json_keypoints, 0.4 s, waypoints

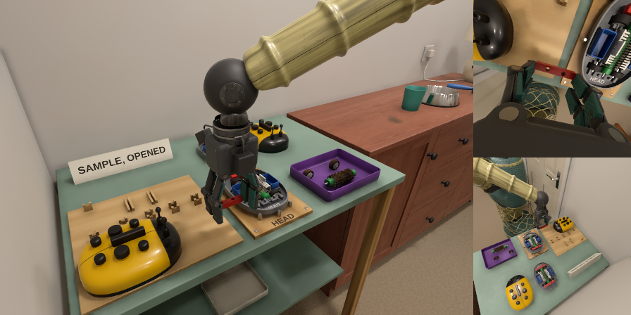R 665 -127 888, 0 1 -100, -22 -98 -1, 67. Camera 336 173 1244, 63 -60 -49, -69 -72 -1
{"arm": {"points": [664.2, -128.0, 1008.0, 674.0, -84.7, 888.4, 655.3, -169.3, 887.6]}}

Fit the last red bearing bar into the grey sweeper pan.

{"arm": {"points": [649.5, -212.6, 1011.2, 657.7, -174.9, 891.4, 641.3, -249.0, 891.0]}}
